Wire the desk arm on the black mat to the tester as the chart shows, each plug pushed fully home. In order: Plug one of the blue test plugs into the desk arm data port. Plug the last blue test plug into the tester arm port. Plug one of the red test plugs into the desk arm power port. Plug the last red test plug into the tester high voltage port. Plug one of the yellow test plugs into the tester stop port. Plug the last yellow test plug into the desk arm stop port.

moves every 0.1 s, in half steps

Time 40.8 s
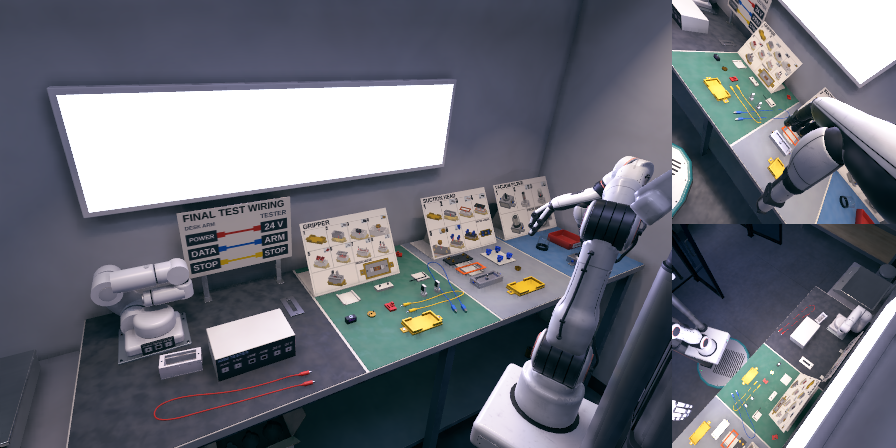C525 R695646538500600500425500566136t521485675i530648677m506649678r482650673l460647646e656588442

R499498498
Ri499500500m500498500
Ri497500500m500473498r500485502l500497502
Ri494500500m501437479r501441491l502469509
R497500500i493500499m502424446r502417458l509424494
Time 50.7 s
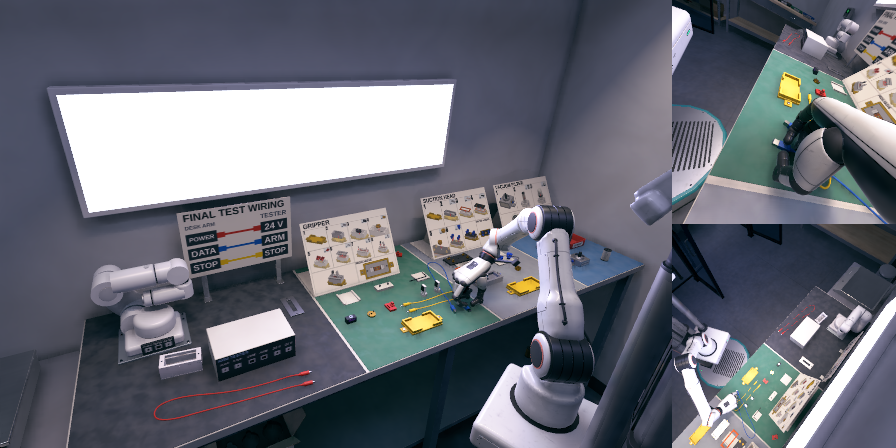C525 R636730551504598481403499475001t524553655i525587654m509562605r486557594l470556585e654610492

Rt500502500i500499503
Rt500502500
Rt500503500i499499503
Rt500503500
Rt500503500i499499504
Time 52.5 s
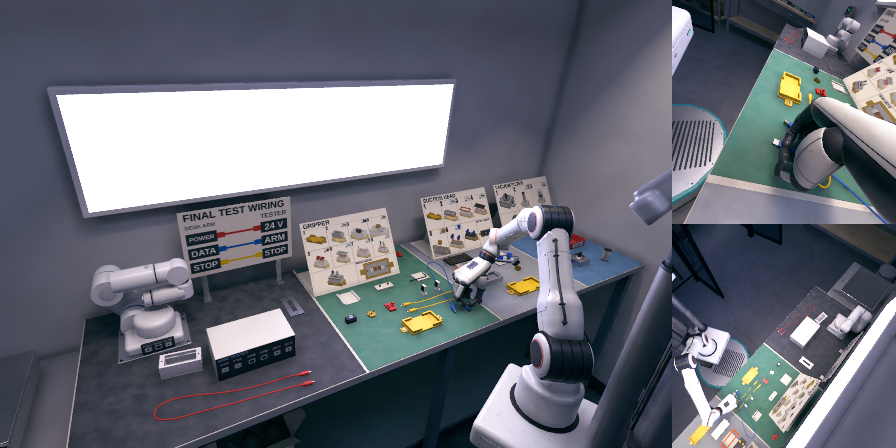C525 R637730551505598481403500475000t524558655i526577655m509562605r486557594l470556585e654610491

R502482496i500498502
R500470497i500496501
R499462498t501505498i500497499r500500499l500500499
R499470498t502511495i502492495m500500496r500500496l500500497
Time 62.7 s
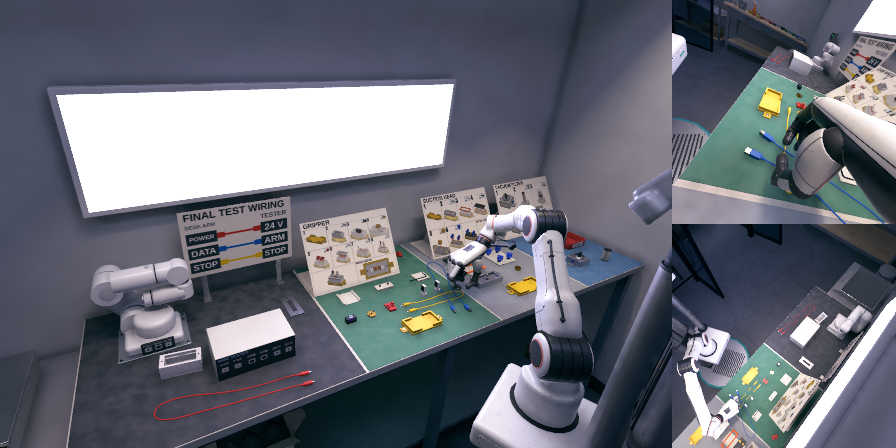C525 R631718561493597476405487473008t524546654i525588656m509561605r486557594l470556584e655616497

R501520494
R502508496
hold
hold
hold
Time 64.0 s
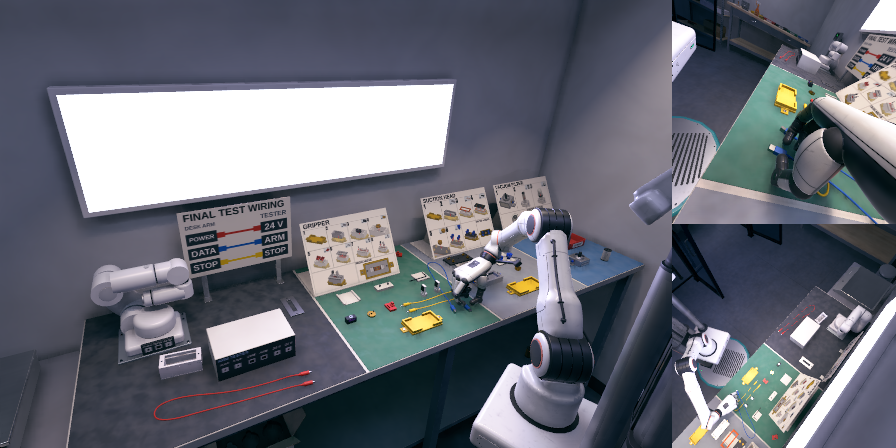C525 R634729551493597476405486472008t524546654i525588656m509561605r486557594l470556584e656614495

R499516498
R500506500
R500504497
Rt499503501i500497500
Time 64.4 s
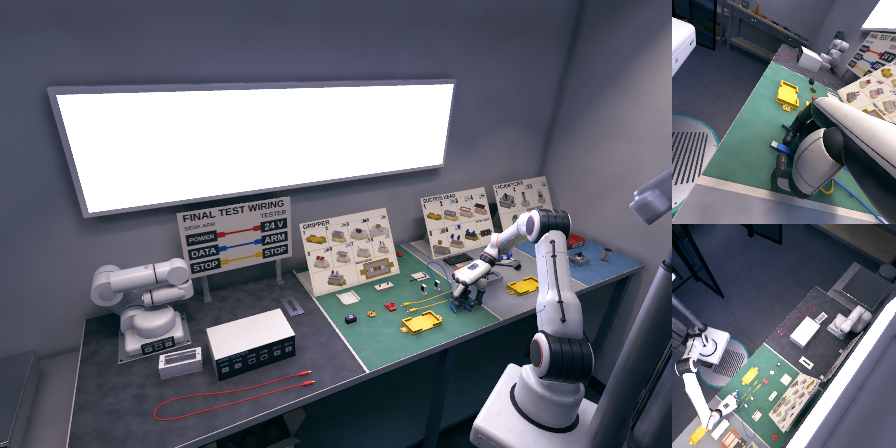C525 R634731551493597476405486472007t525547653i525588656m509561605r486557594l470556584e657615496

Rt499504501i500495500
Ri500495500
Rt499503501i500495500
Ri501495500
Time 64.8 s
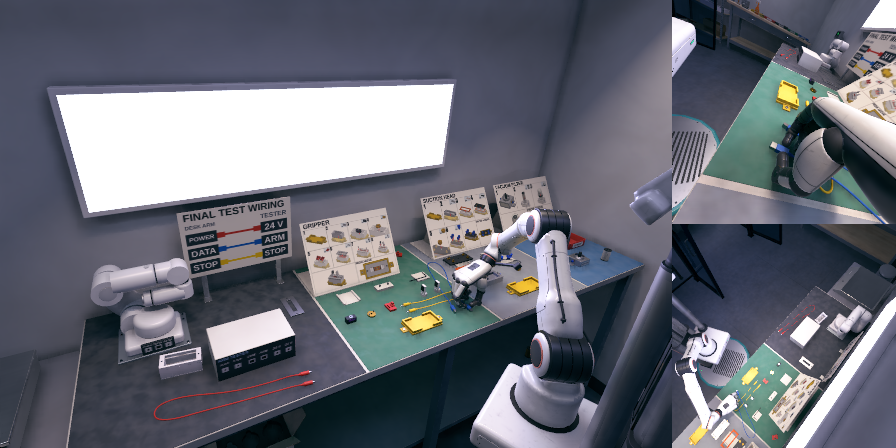C525 R634731551493597476405486472001t525550654i525583657m509561605r486557594l470556584e657615496

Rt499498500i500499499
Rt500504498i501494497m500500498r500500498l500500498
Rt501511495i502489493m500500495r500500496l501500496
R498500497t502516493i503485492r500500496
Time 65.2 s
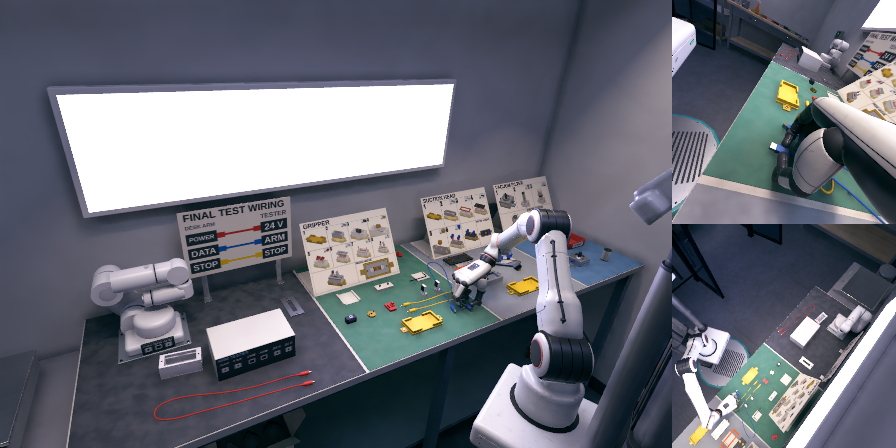C525 R634732551493597476405486472000t525550653i526580655m509561602r486557591l470556582e657615496

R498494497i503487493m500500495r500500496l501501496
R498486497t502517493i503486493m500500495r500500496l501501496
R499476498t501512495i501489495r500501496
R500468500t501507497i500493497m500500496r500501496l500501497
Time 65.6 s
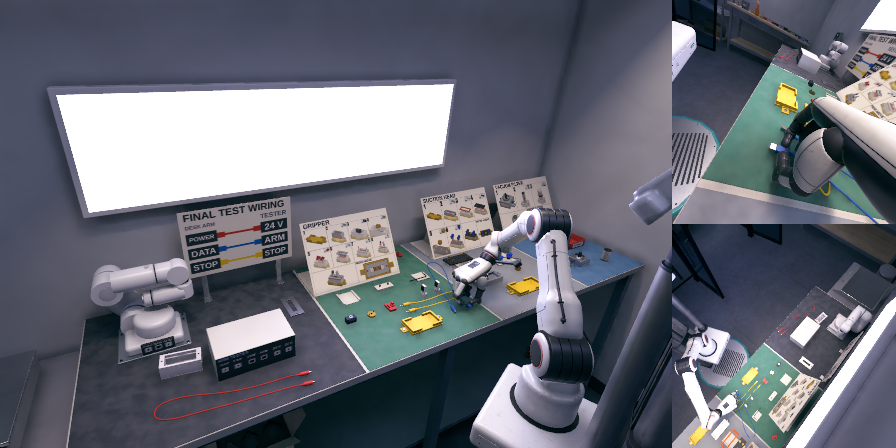C525 R634728551493597476405486472000t524551654i526580656m509561596r486557586l470557577e656614495

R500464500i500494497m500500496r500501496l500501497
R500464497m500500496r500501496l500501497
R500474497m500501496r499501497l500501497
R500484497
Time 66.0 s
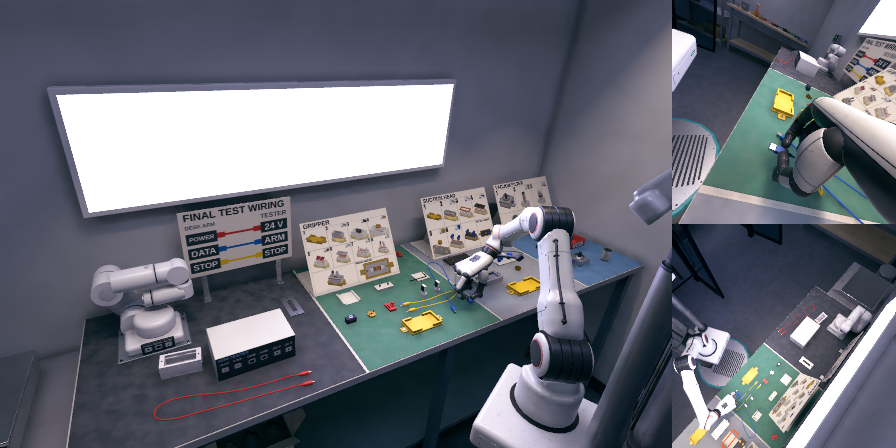C525 R634722551493597476405486472000t524551654i526580656m509562591r486558581l469559573e656611492

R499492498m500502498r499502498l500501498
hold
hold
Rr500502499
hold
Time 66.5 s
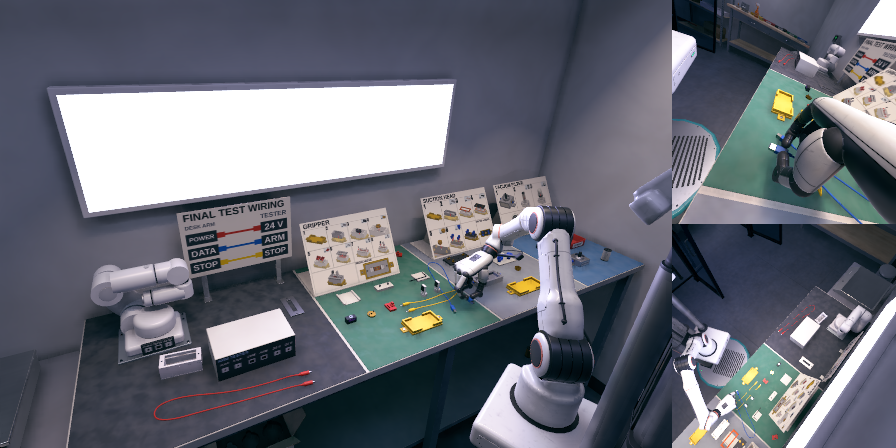C525 R634721551493597476405486472000t524551654i526580656m509564589r486561579l469559572e656611492

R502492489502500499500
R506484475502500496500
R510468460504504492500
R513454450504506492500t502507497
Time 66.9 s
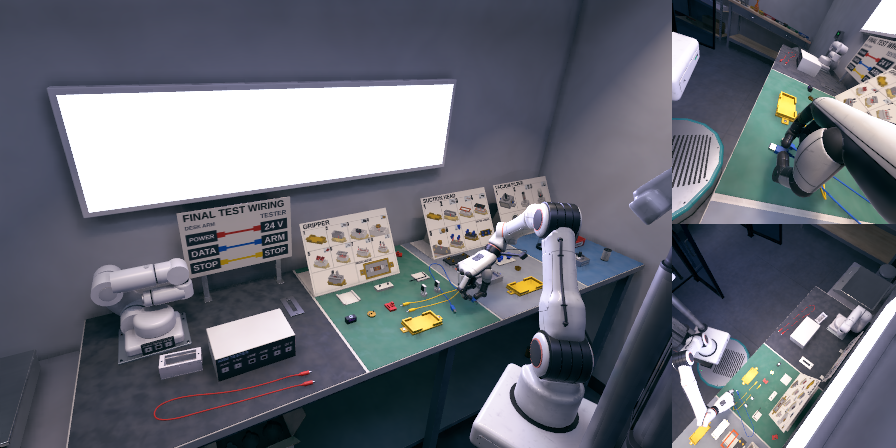C525 R635718546495597478404489473000t524551654i526580656m509564589r486561579l469559572e656606487

R513438448504508492500t502509496i501492496
R512428449502510493500t502511495i502490495
R510422453502512493500t502512494i502489494
R507418460501514494500t502514493i502487493
